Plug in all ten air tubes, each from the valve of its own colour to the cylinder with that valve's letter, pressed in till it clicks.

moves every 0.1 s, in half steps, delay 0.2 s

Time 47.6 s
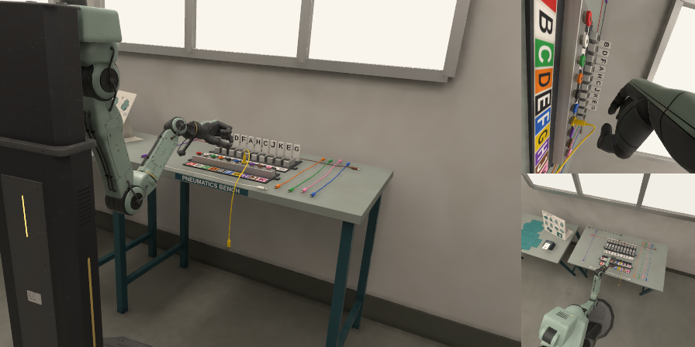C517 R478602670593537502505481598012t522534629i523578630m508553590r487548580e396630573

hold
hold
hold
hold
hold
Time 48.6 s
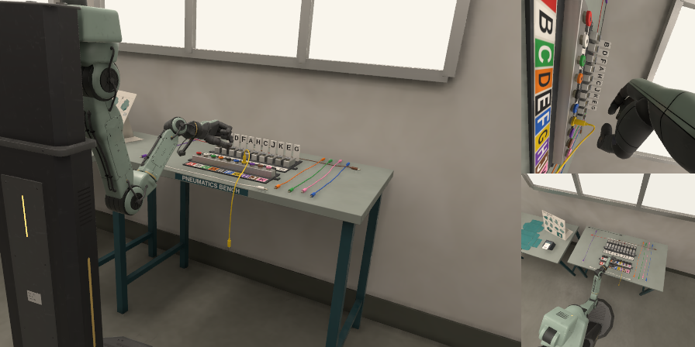C517 R478602670593537502505481598012t522534629i523578630m508553590r487548580e396630573

hold
hold
hold
hold
hold
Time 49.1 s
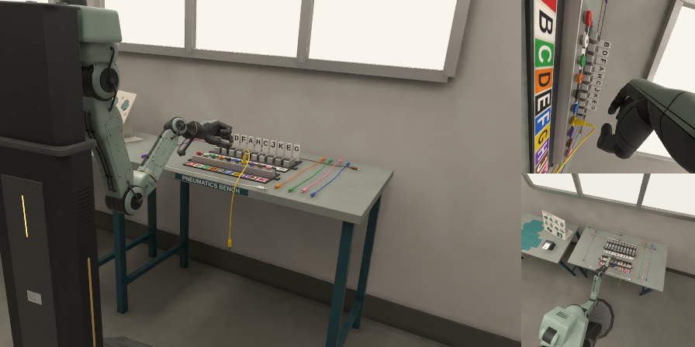C517 R478602670593537502505481598012t522534629i523578630m508553590r487548580e396630573

hold
hold
hold
hold
hold
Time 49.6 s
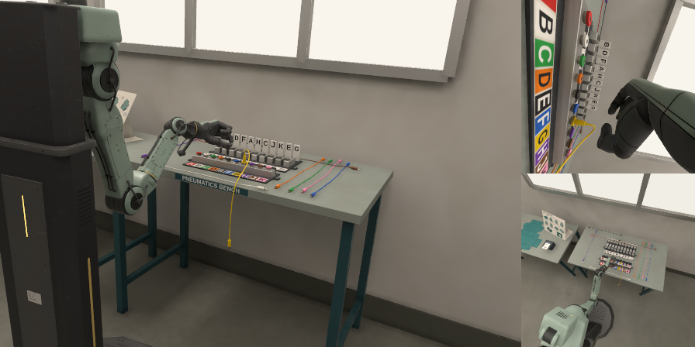C517 R478602670593537502505481598012t522534629i523578630m508553590r487548580e396630573

hold
hold
hold
hold
hold
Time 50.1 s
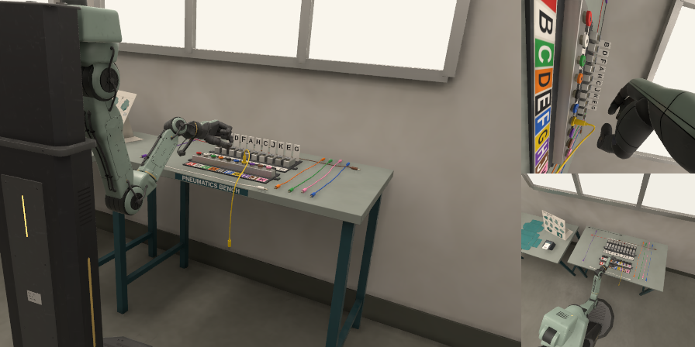C517 R478602670593537502505481598012t522534629i523578630m508553590r487548580e396630573

R493502483498506501500t500499500i500501501
R485504464497514499500t500498500i500502501
R479506451494520499500i500502500
R477512441492524498500
R473514429492528498500
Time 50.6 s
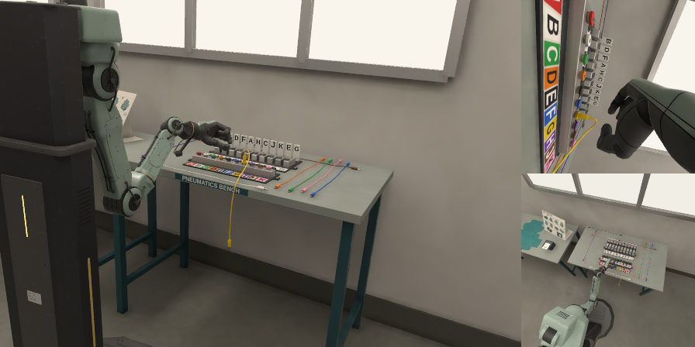C517 R476603662593537493514483598014t522533629i523580631m508553590r487548580e394631570

R468518418492530498500
R463522407492530498500
R460530399490530500500
R462544398490528500500
R464560401491526501500
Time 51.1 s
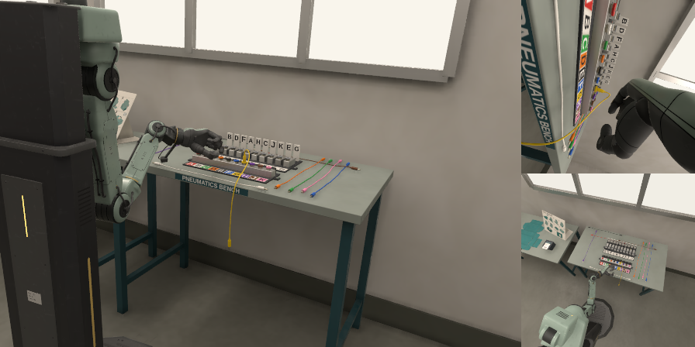C517 R466608637588534466539490592015t522533629i523580630m508553590r487548580e387633557

R469578412491526501500
R476592425491524501500
R483608444491520501500
R491618462494518502500
R500622478496514501500
